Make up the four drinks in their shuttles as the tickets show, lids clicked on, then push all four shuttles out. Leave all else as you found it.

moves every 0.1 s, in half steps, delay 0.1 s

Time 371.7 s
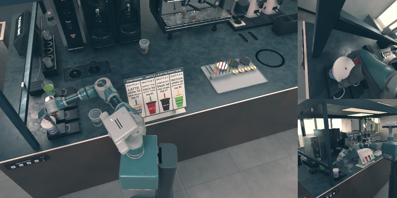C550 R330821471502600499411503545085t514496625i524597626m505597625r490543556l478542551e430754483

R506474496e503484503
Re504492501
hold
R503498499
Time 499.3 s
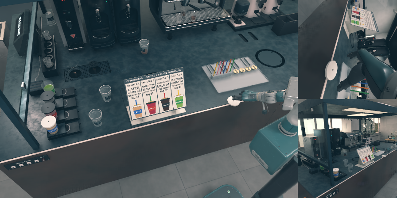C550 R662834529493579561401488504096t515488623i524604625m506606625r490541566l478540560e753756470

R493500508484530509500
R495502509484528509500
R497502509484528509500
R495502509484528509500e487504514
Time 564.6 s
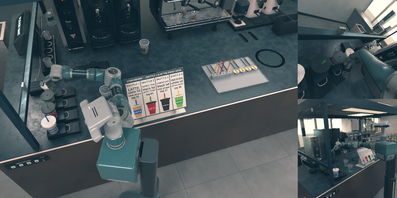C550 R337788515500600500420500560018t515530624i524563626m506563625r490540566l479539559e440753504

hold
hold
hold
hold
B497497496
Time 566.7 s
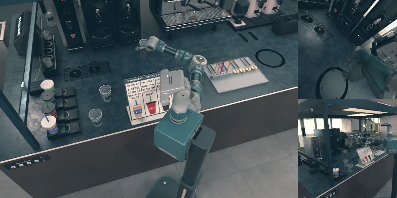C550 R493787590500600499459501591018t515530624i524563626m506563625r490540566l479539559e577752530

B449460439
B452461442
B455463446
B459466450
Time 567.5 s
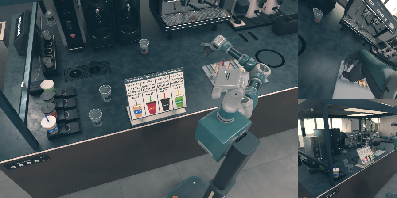C550 R608787593500600500492500600018t515530624i524563626m506563625r490540566l479539559e670752508

B484486480
B490491487
B496496494
hold
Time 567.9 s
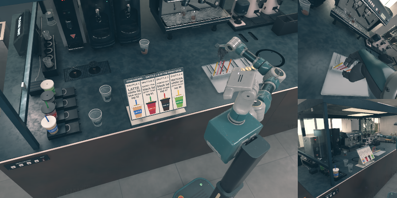C550 R626787590500600500497500600018t515530624i524563626m506563625r490540566l479539559e680752503

hold
hold
hold
hold
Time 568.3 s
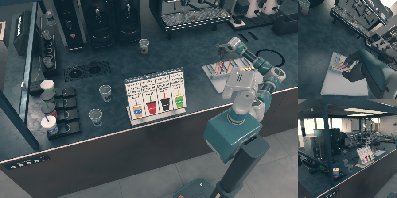C550 R625787590500600499497501600018t515530624i524563626m507563625r490540566l479539559e680752503

hold
hold
hold
R513510511
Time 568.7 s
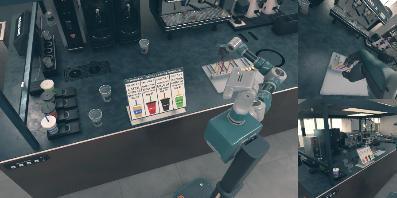C550 R626787590500600499498501600018t515530624i524563626m506563625r490540566l479539559e681752502

R529524527
R542540544500502500500
R551546554502504501500
R551548554
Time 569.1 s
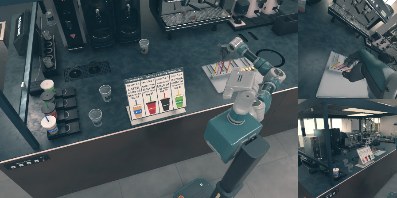C550 R633794598500600499498501600018t515530624i524563626m506563625r490540566l479539559e679754504

R547544548503502499500
R536536536
R526526524
R516518514
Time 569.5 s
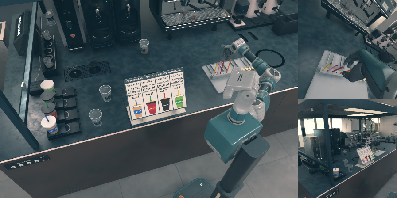C550 R643803608500600500500500600018t515530624i524563626m506563625r490540566l479539559e675757506

R510512508
R504506501
hold
hold
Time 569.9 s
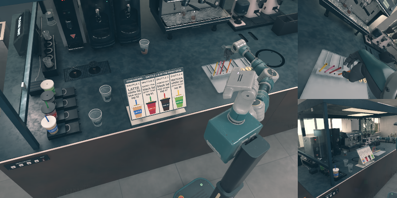C550 R645805610500600500500500600018t515530624i524563626m506563625r490540566l479539559e674758507

hold
hold
R492518499
R486536504
R487546502500502500500
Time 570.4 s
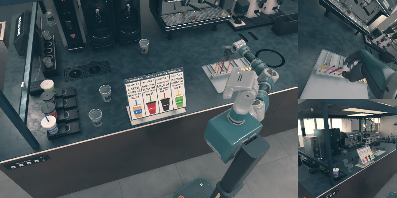C550 R644807610500600500500500600018t515530624i524563626m506563625r490540566l479539559e673758507

R494544498
R499536496
R501522496
R499510496
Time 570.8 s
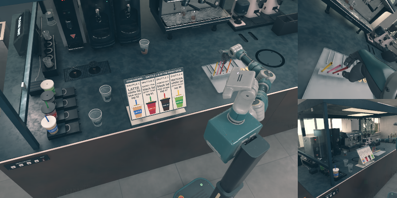C550 R643817611500600500500500600018t515530624i524563626m506563625r490540566l479539559e671762508

hold
hold
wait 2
Rt500506500i500494500m500495500
hold
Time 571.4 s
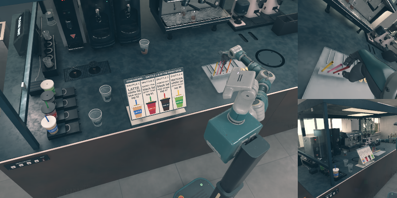C550 R643818611500600500500500600018t515530624i524563626m506563625r490540566l479539559e671763508

Ri500494500m500495500
Rt500505500i500493500m500495500
Rt500505500i500494500m500495500
Ri500494499m500495500
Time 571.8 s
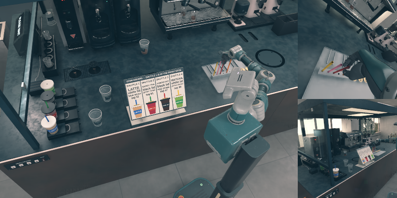C550 R643818611500600500500500600006t515537624i524557626m507557625r490540566l479539559e671763508

Rt500503500m500495500
Rt500503499i499497499m500499499
R499486496r500500498l500500499
R499466496i499499500l500500498e502482501
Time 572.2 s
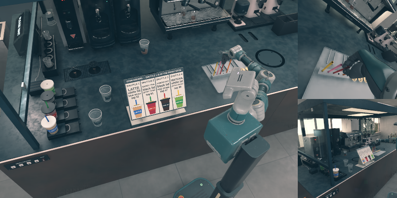C550 R643818611500600500500500600000t515538625i524552626m507553626r490540566l479539559e671763508

R499450496r500500498e501480503
R500442494e502482501
R498432495
R498414495
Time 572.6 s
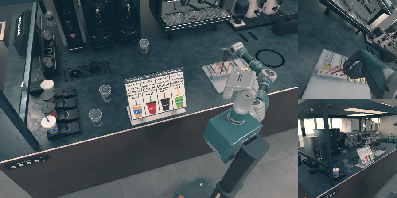C550 R643809611500600500501500600000t515539625i524553626m507555625r490540563l478539557e672759508

R498400495
R500392494
R500390494500498500500
R499392496
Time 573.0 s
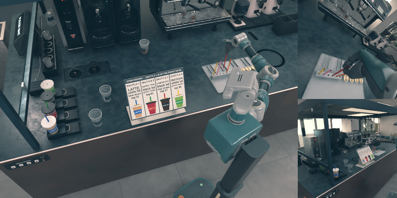C550 R643789611500600500501500600000t515539625i524553626m507555625r490540563l478539557e672753509

R484404484
R463426462500496500500
R442452442500494500500e518488491
R429478431500494500500
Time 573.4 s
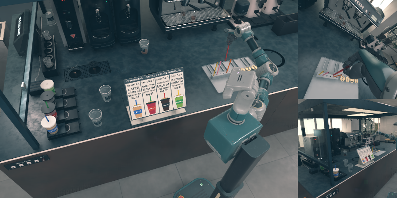C550 R638768606500600500498500600000t515539625i524553626m507555625r490540563l478539557e671746509

R430494433500494500500
R443500446
R462500463497496501500
hold
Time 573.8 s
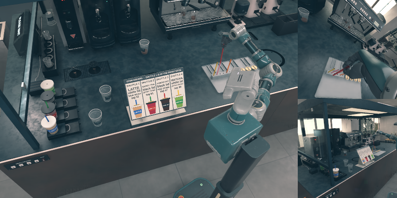C550 R625766595500600501495499600000t515539625i524553626m507555625r490540563l478539557e674747507

R496500494
hold
hold
R499498496
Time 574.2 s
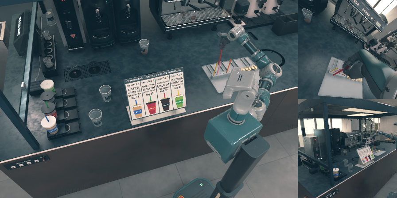C550 R623766593500600500494500600000t515539625i524553626m507555625r490540563l478539557e674747507

hold
B503502502
B507507507
B513512512
B518516517
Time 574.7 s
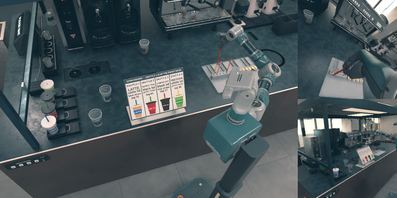C550 R617766594499600500492500600000t515539625i524553626m507555625r490540563l478539557e668747510

B522521521
B526525525
B531529529
B535533533
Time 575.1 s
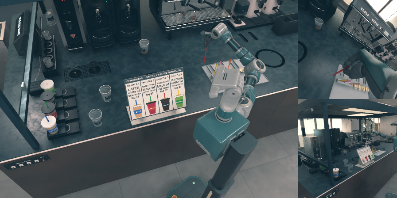C550 R592766598500600500486500599000t515539625i524553626m507555625r490540563l478539557e652747516

B538537537
B541540540
B544542542
B547545545
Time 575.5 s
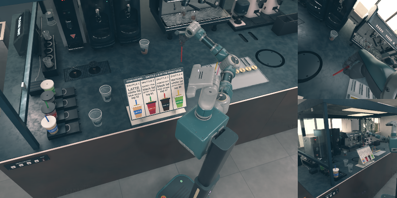C550 R540766601500600500473500596000t515539625i524553626m507555625r490540563l478539557e607747528

B548547547
B550549548
B551550549
R502498494502500501500 B552551550
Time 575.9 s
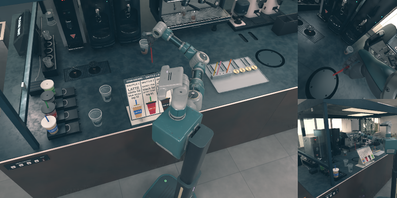C550 R489766597500600500461500592000t515539625i524553626m507555625r490540563l478539557e572747533

B551551551
B551551550
B550550549
B549548548
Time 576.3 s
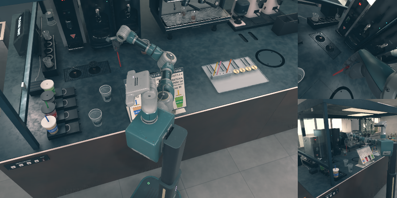C550 R430766584499600500447500585000t515539625i524553626m507555625r490540563l478539557e522747533

R501498496 B548546547
B546544544
B543542541
B540539538
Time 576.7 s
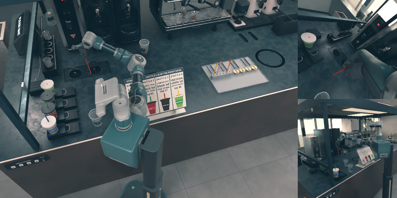C550 R378767565499600500436500577000t515539625i524553626m507555625r490540563l478539557e475747527

B537535535
B533531532
B529527528
B525523524
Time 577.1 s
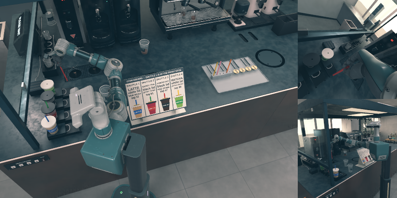C550 R341766546499600500428500570000t515539625i524553626m507555625r490540563l478539557e440747517

Rt501503499r500501499l501501499 B521519519
B516515515
B510510510
B505505505
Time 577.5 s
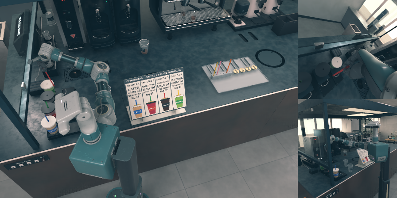C550 R322767534500600500425500566000t515539624i524553626m507555625r490541563l479540557e421747510

hold
hold
hold
hold
